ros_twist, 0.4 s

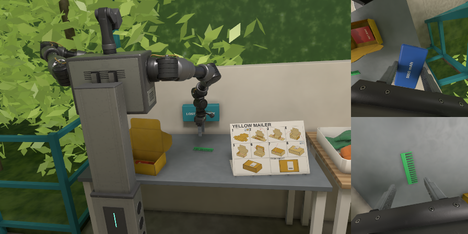R 559 -352 911, -1 0 -100, -99 16 1, 72. L 442 298 1181, 14 0 -99, 57 82 8, 57. Base. Camera -1146 -537 1624, 93 19 -33, 18 -98 -8

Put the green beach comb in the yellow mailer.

right_twist: {linear: {x: 0.000, y: 0.000, z: -0.008}, angular: {x: 0.00, y: 0.00, z: 0.00}}
right_gripper: {position: 0.072}
left_twist: {linear: {x: 0.000, y: 0.000, z: 0.000}, angular: {x: 0.00, y: 0.00, z: 0.00}}
left_gripper: {position: 0.047}
cmd_vel: {linear: {x: 0.000, y: 0.000}, angular: {z: 0.000}}
